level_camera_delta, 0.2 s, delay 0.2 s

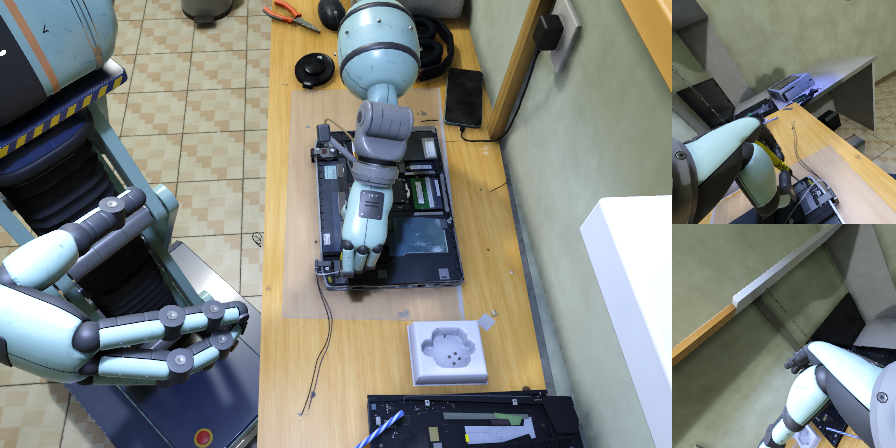R -105 322 184, 69 32 65, 67 8 -74, 96, tips 15 -12 123, 21 106 124, 4 106 125, -13 107 122. L 21 736 417, -18 98 -11, 2 12 99, 6, tips 18 -32 106, 18 -62 108, 7 -43 74, -10 -41 66. Camera 814, 1 84 55, 100 -1 0

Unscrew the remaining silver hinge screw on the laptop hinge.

R500500500 L498499494500564500499t500500500i500500500m500500500r500500500
